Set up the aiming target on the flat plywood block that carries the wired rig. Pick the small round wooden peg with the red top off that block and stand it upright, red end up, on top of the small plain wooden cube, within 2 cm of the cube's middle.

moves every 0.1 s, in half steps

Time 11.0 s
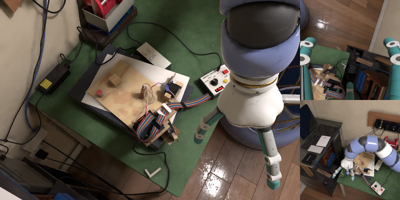C566 R540604271519591464432486428142t500418647i571541647m429541647e552564351

R502498500t500501500i499500500m501500500
R494498503500502500500t500512500i490494500m510494500
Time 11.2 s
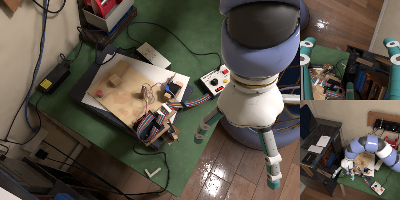C566 R539604271519591464432486428142t500419647i570540647m430540647e552564351

R485498507500506500500
R462500517500512502500t500510499i491495499m509495499
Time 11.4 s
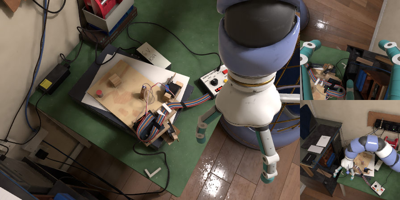C566 R538604272519591464431486429126t500429647i561535647m439535647e552564351

R436500528500522502500t500507499i491495499m509495499
R410502540500530502500t500506500i490495500m510495500
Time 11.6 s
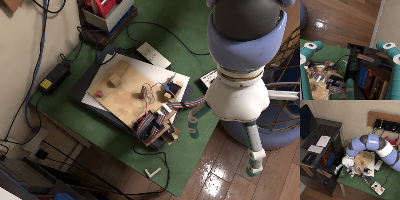C566 R533604274516592463427486433116t500433646i556533646m444533646e551564353

R389504550500538502500t500506500i490494500m510494500
R378506558499542504500t500506500i489494500m511494500
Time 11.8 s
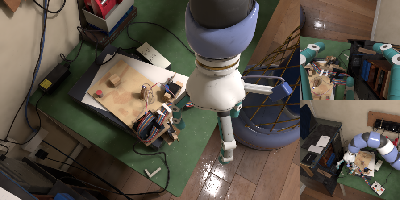C566 R523604278512592462420486441104t500437647i550529647m450529647e548565355

R373508565499542504500t500507500i490494500m510494500
R374514569499544504500t500508500i490494500m510494500
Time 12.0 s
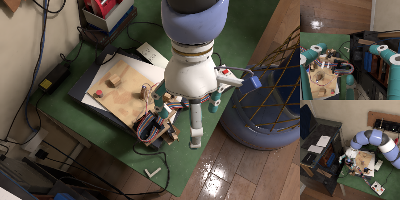C566 R513605284506592460414485451091t500441646i544526647m456526647e545566359

R377520573501544504500t500508500i490494500m510494500
R378526577501544504500t500509500i490494500m510494500
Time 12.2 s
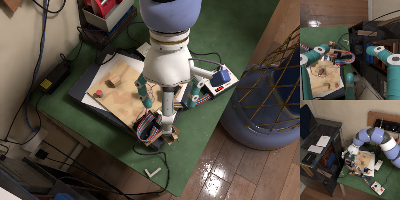C566 R502606289501592460409484462079t500446646i538522647m462522647e542568362

R380528580501544504500t500509500i490494500m510494500
R385532583501544504500t500511500i490494500m510494500
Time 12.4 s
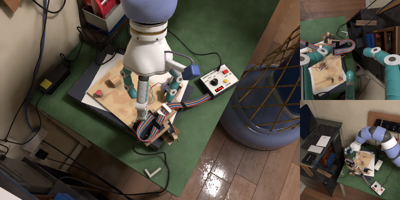C566 R493609296496592460405484473066t500452647i533519647m467519647e540570365

R389536585501544504500t500512500i490494500m510494500
R394544588501546504500t500512500i496497500m504497500e478538536
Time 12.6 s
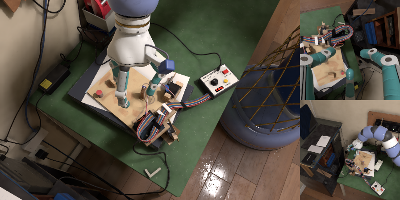C566 R483612303490592461403483485052t500460647i527515647m473516647e537573368

R398552589501546504500t500512500i496498500m504498500
R406562590501546504500t500501500
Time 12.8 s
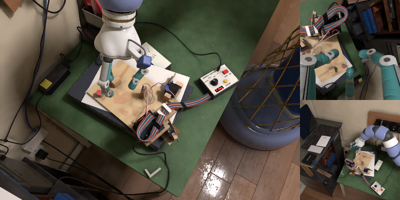C566 R475616310485592463402482497046t500467647i526515647m474515647e536576371

R414572588501544504500t500509497i485491494m515491494
R422584585501544504500t500505500i499499500m501499500
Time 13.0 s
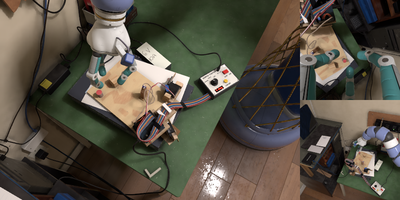C566 R468622317480591465402482509034t500469645i519511644m481511644e535580373

R429596582501544506500t500512497i488493495m512493495
R441606569501544506500t500501502i506504503m494504503
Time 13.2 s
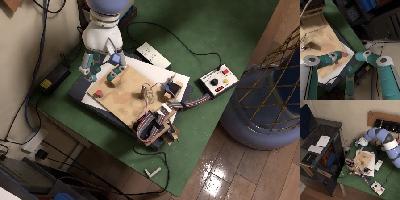C566 R461630324475591468404481521026t500475645i517509644m483509644e535586374

R455612553501540504500t500499501
R466604537501534504500
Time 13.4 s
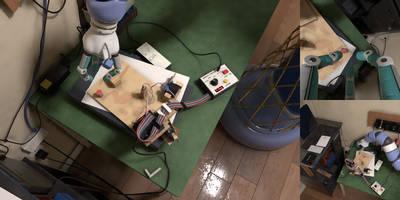C566 R457639329471591471407480531036t500473646i522513646m478513646e536593375

R475592519501522504500i504502501m496502501
R487574506500512502500
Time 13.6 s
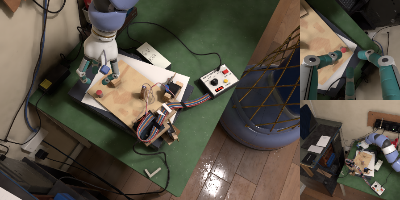C566 R455646330469591473409480537039t500473646i524514647m476514647e536598375

R492552501500506502500
R497530496
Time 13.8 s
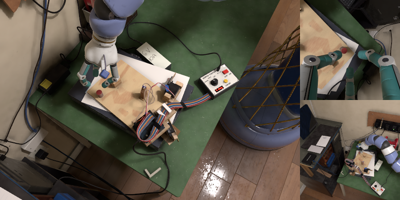C566 R454651331468591473410480538040t500472646i524514647m476514647e536601375

hold
hold
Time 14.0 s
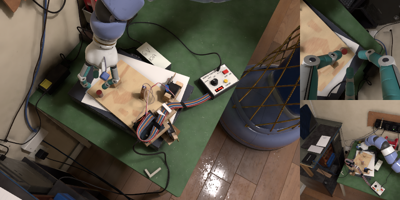C566 R454652330468591473410479539040t500472646i524514647m476514647e536602375

hold
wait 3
R504496497
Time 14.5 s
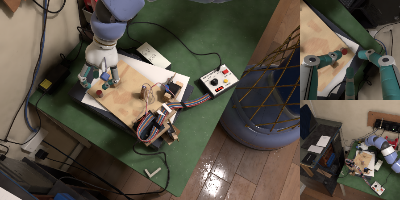C566 R454652330467591473410479539040t500472646i524514647m476514647e536603375

hold
hold
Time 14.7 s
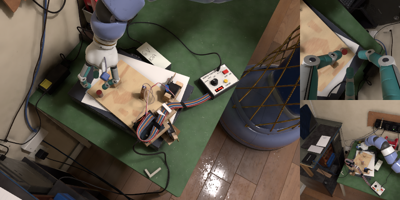C566 R455652330467591473410479539040t500472646i524514647m476514647e537603375

hold
R504506497t500501500i498499499m502499499
R504516497t500504499i494496498m506496498
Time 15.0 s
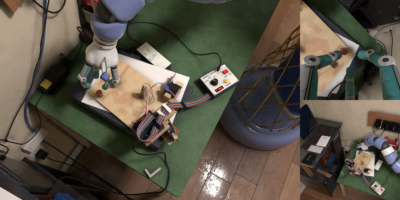C566 R455652330467591473410479539038t500473646i523513646m477513646e537603375

R503532495t500499500i499500500m501500500
R503544495t500503499i496498499m504498499
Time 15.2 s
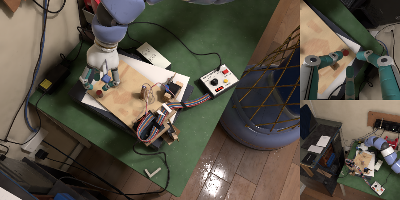C566 R455655330468591474410479539034t500474646i521512646m479512646e537604375

R501552494t500499501i501501501m499501501
R497554494t500503500i497498499m503498499
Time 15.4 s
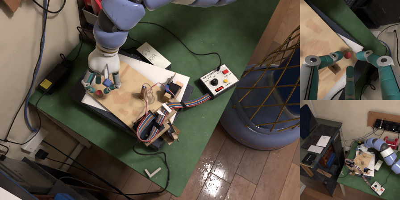C566 R455659329468591474410479539033t500475646i521512646m479512646e537606375

R495548495t500500501i502501501m498501501
R497540494
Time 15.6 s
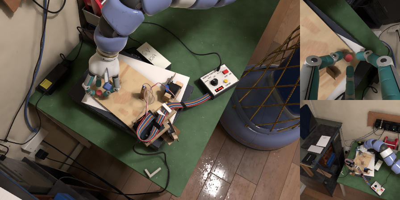C566 R454663329468591474410479539032t500475646i521512646m480512646e536608376

R499530494
R501518494
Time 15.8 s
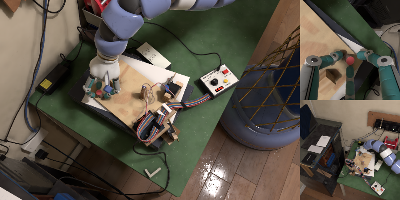C566 R454666328468591474410479539035t500475647i522513647m478513647e536609376

R499508496
R500502498
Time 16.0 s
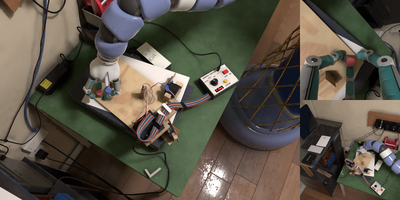C566 R454667328468591474410479539035t500475647i522513647m478513647e536610376

hold
R502498500t500506500i495497500m505497500
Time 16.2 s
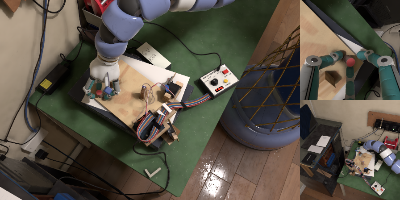C566 R454667328468591473410479539035t500475647i522513647m478513647e536610376

hold
Rt500506500
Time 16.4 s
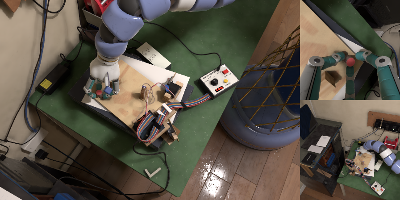C566 R454667328468591473410479539026t500480647i518511647m482511647e536610376

Rt500506500i495497500m505497500
Rt500505500i495497500m505497500
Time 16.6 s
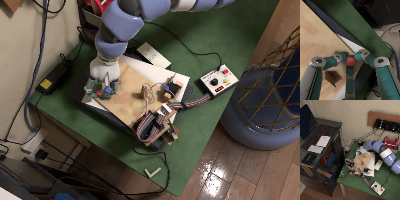C566 R454667328468591473410479539020t500483647i516509647m484509647e536610376

Rt500506500i495497500m505497500
Rt500502499i498499499m502499499
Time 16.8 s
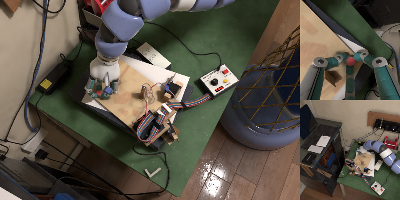C566 R454667328467591473410479539018t500485648i515509648m485509648e536610376

Rt500504498i494497497m506497497
Rt500507496i490494494m509494494
